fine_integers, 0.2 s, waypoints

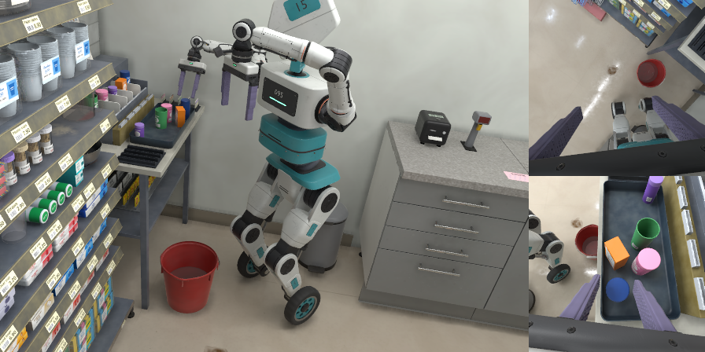R 176 -640 134, 36 27 -89, 60 -80 0, 61. L 428 107 381, 0 0 -100, 0 -100 0, 128. Base. Camera 1307 1252 952, -59 -64 -49, -78 62 12
17619,-63952,13430,-27729,-9166,-6648,6093,42758,10660,38113,31398,11,6,12800,0,0,0

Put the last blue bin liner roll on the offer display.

17748,-64307,11953,-27721,-9179,-6636,6093,42771,10657,38094,31401,13,2,12800,-1,-1,-2
